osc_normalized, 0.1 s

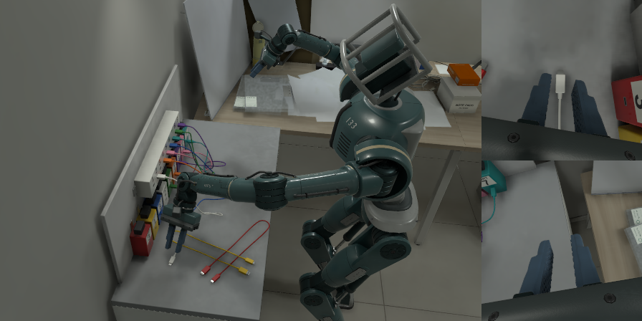R 461 -408 260, 57 -1 -82, 0 -100 1, 22. L 620 336 60, 17 54 -82, 95 -30 0, 25. Base. Camera 318 1189 1175, 9 -75 -65, -99 -13 2

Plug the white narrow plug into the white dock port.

[0.000, 0.000, 0.000, 0.000, 0.000, 0.000, 0.60, 0.003, 0.002, -0.029, 0.000, 0.000, 0.000, 0.55, 0.000, 0.000, 0.000]
